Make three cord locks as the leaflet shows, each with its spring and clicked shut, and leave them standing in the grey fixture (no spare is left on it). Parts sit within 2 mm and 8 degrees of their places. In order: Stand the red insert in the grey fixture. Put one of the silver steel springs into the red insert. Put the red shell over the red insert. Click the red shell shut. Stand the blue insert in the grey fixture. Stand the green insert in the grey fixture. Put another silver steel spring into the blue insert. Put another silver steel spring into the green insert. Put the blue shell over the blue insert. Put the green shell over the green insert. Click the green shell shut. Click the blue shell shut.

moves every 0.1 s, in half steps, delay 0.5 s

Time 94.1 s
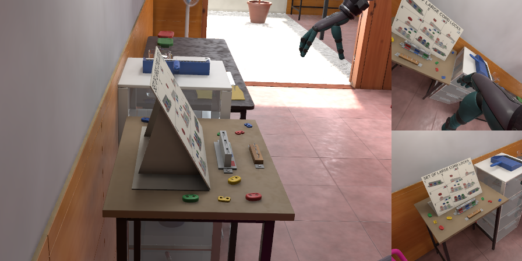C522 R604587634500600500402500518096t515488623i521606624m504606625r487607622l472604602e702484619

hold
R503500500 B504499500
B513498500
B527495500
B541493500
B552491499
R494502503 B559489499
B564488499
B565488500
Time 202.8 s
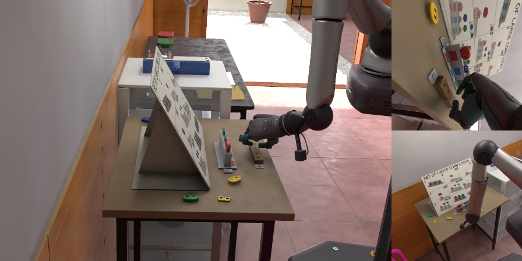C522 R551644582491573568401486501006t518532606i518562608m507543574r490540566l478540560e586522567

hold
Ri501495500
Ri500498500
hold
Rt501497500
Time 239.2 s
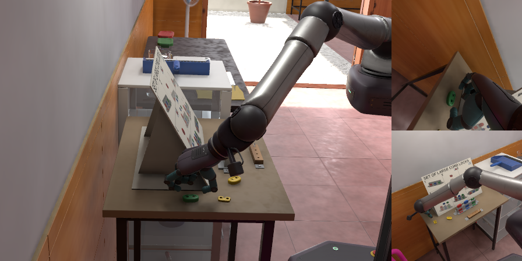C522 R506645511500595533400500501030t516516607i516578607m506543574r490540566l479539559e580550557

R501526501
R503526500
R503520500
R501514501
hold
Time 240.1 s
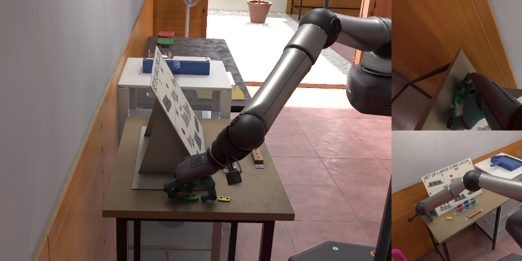C522 R505651511500595532400500501030t516516607i516578607m506543574r490540566l479539559e580554557

hold
Rt501503499i501495500
Ri501495500
Ri501495500
Rt499499500i500499500r500501499
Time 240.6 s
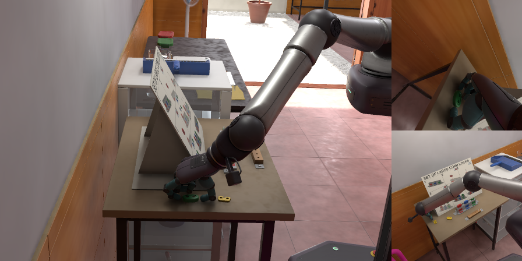C522 R505651511500595532400500501025t516519607i516575608m506543574r490540566l479539559e580554557

Rt499502500i500497499m500500497r500501498l500501498
Rt500505499i501495498r500500497l501500497
Rm500500497r500500497l501501497
Rt501506499i501494499m500500497r500500497l501501497
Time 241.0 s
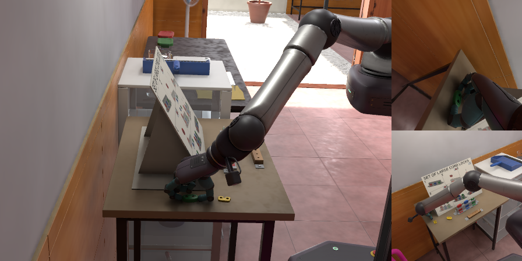C522 R505651511500595532400499501022t517521606i517572607m506543574r490540566l479539559e580554557

Rm500500497r500500497
Rm500500497r500500497l500500498
Rm500500497r499500497l500500498
hold
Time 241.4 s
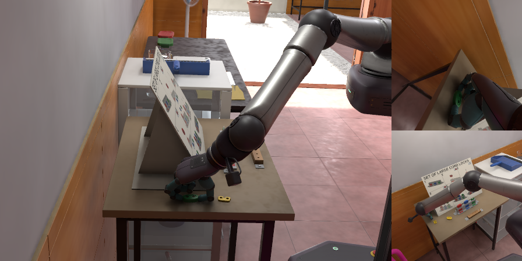C522 R505651511500595532400500501021t516522606i517571606m506543571r491540563l479539557e580554557

R503500503t501506498m500500497r500501497l500501498
R503496503
R503490503
R503484503m500501498r499501499l500501499
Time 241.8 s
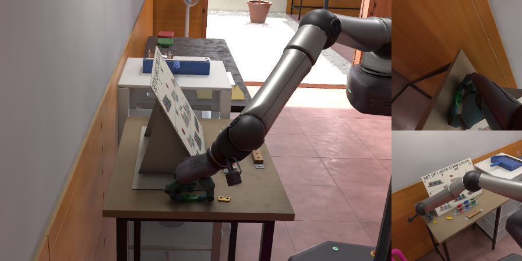C522 R505651511500595532400500501021t516522606i517571607m506544567r490540559l479540553e580554557

R501476501t500504499i500496499
R501474501t500502499i500497500m500501500r500501500
R501476501m500500502r500501501l500499501
R504480501m500500503r500500502l501499502
hold
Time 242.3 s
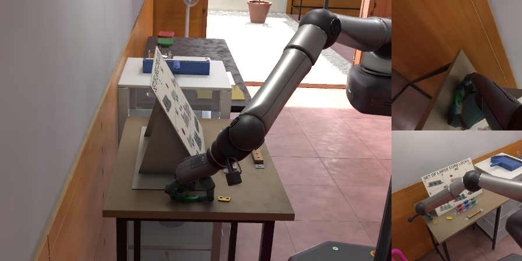C522 R505651511500595532400500501021t517522606i517571607m506544564r490541557l479541552e580553557

hold
R501496501
hold
hold
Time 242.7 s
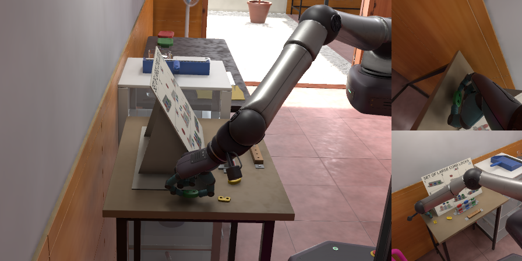C522 R505647511500595532400500501021t517522606i517572608m506545565r490542557l478541552e580551557

hold
R514484489499496504500e514486489
R528470474497496508500
R552456459490500516500
R568452455482506521500
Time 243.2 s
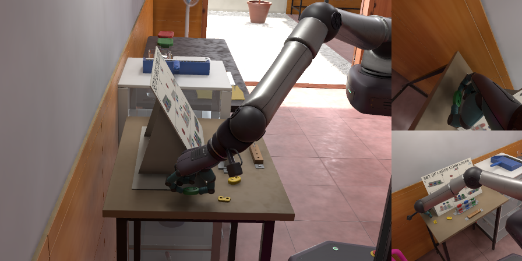C522 R505646511500595532400500501021t517522606i517572608m506545566r490542559l479541553e580550558

R573454469473516521500
R568460489469524520500
R557466511466530517500
R545472525466532514500
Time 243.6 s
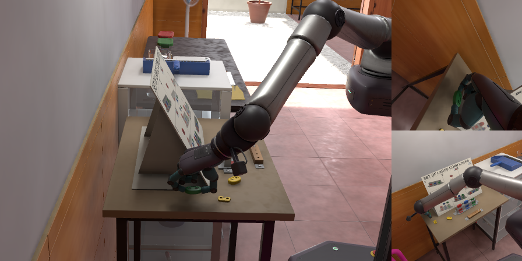C522 R508643507496595531400496500021t517522606i517572608m506545566r490542559l479541553e583546556

R540474537466534511500e534442506
R534478545466536511500
R528480551466536511500
R526482557468536513500
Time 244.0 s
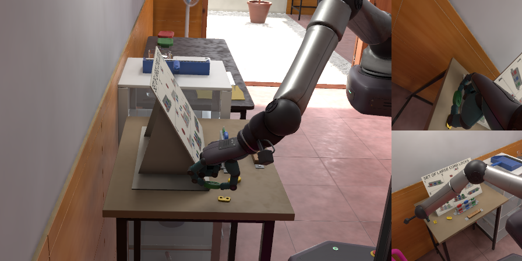C522 R519636503488598516402485512021t517522606i517572608m506545566r490542559l479541553e590534554

R521482561469536511500
R520484565468536513500
R517486568468536513500
R517486571469536514500
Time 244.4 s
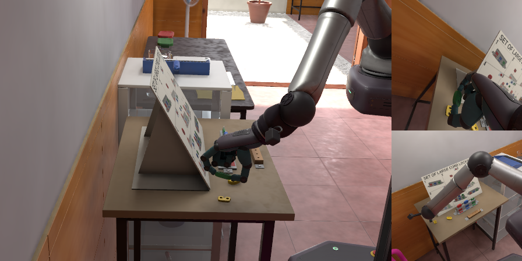C522 R524633509482598500407483534021t517522606i517572608m506545566r490542559l479541553e596525555

R514486574468536516500
R514488576469536517500
R511490579470534518500e527478499
R510490581470534518500e527482496
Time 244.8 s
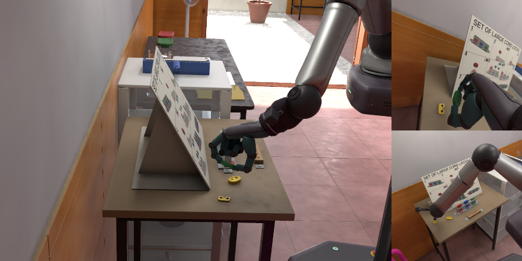C522 R527630518474596486417485554021t517522606i517572608m506545566r490542559l479541553e600518557

R510490581469534520500
R507492583470534521500
R507492586472534523500
R506494588472534523500
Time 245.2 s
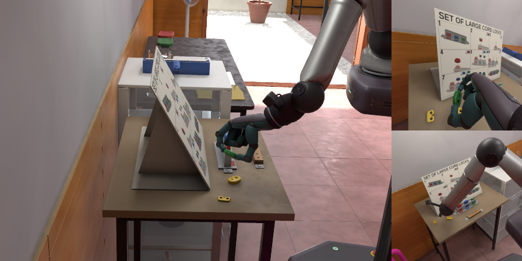C522 R528628530462589476431490572021t517522606i517572608m506545566r490542559l479541553e603513559

R504494589472534526500
R504494589472534526500
R504496592473534527500
R503498593473534527500
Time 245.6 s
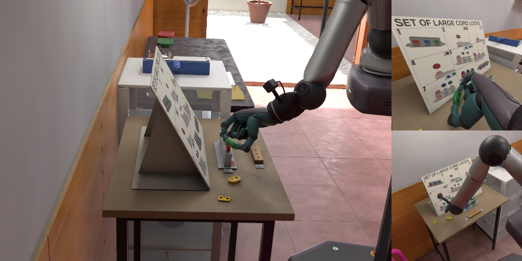C522 R529627543447580471447496584021t517522606i517572608m506545566r490542559l479541553e607511558

R500500596475534528500e489522489
R499500598475534528500e484526487
R499504600476534530500
R499504600476534530500
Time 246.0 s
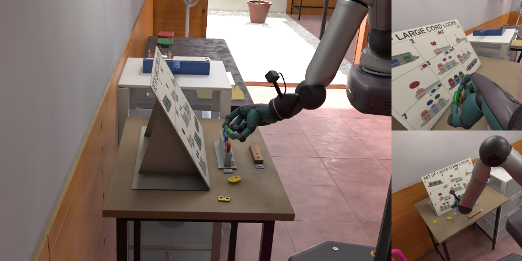C522 R529625557431566471464504593021t517522606i517572608m506545566r490542559l479541553e607511558

R499510595480530528500
R499512583483526525500
R499516566486520520500
R500516548489516514500
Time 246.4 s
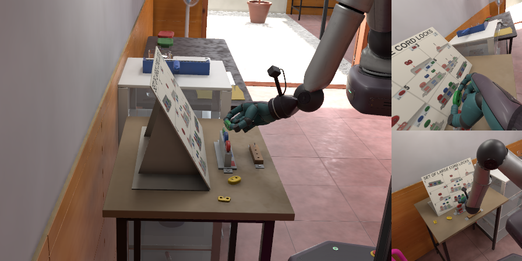C522 R528625573417551477480513597021t517522606i517572608m506545566r490542559l479541553e605515556

R499514530
R501512516
R501508507
Rt500501500i501496498m500499501r500500501l500500501
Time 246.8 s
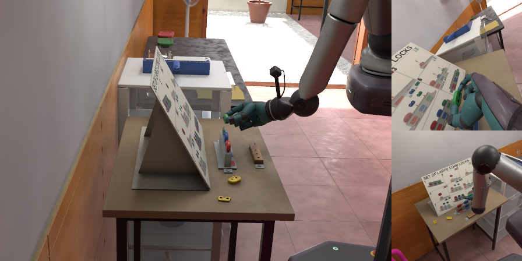C522 R527627587408536486493521598021t517522606i517572608m506545566r490542559l479541553e599521555

hold
hold
R501504501
R501510501
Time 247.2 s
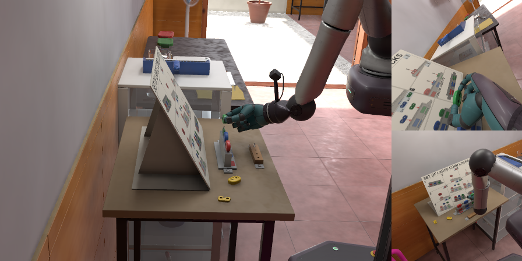C522 R526629591406532488496524597021t517522606i517572608m506545566r490542559l479541553e597524554

R501514501501502501500
R503516500
R503516500
R503516500499500501500
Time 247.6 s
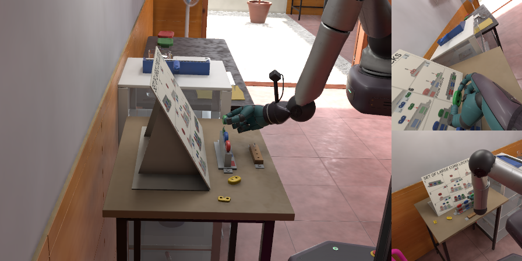C522 R526629591406532488496524597021t517521607i517571607m506544567r490542560l478541554e596525554

R501514501
R503512503
R503510503
R503508503
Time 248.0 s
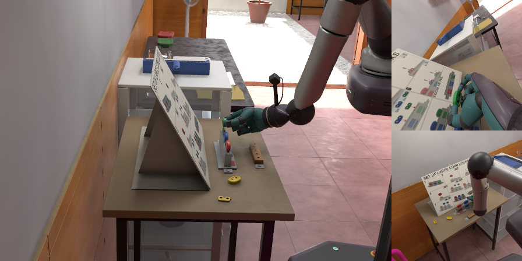C522 R526632591406532489497523597021t517521607i517571607m506544567r490542560l478541554e595528553

R501504501
R501502501
hold
hold
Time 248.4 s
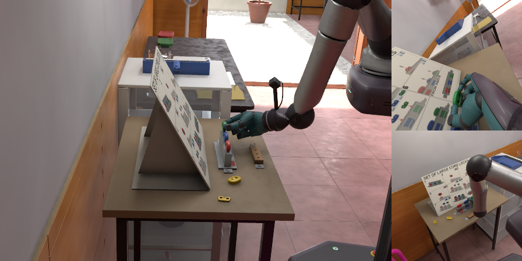C522 R526634591406532489497524597021t517521607i517571607m506544567r490542560l478541554e594530553

Ri500498500
Rt499500500i500499500
Rt500498500i500502500
hold
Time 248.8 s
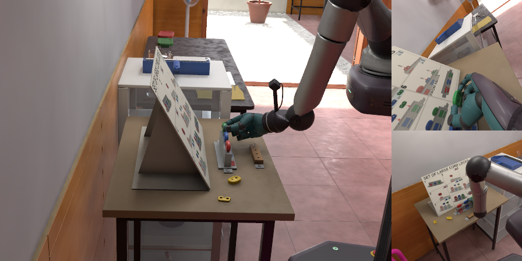C522 R526635591406532489497524597021t517521607i517571607m506544567r490542560l478541554e594531552

hold
hold
R501496501m500500502r500500502l500500502
R501494501m500500505r500498503
R501488501m500500505r500499504
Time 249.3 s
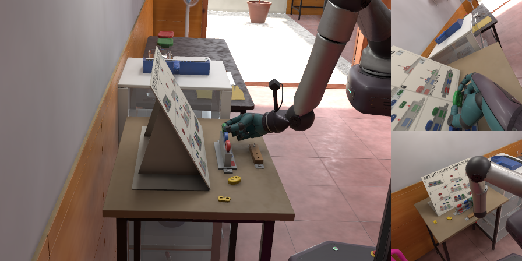C522 R526635591406532489497524597023t516520607i517573607m506544567r490542560l478541554e594531552

R503482503m500500504r500499503l500500502
R503478503e513482501
R503478503m500500502r500500502
R503484500r500500502l500500501
